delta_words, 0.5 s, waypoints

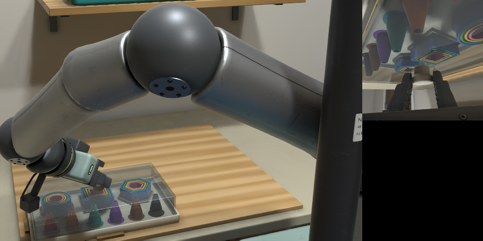R -162 451 894, 38 64 66, -86 0 50, 29. Base. Camera 537, 0 35 94, 100 0 0

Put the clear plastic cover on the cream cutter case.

R up 22 tipaway 0 open 12
